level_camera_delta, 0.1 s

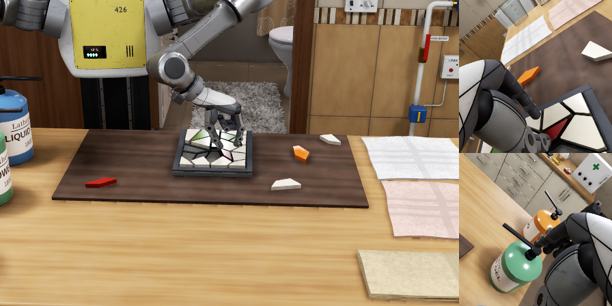R -526 412 1431, 0 100 0, 14 0 -99, 104, tips 9 -10 133, 25 112 135, 7 113 135, -11 113 131. L 5 668 1457, 13 99 2, -98 14 -14, 12, tips 15 -31 135, 16 -71 136, 7 -47 76, -11 -44 71. Base. Camera 733, 1 43 90, 100 -1 0

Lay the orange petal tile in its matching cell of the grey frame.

R500500500 L535491507499506503505t499505500i500496500m500500502r500500500 B500500500
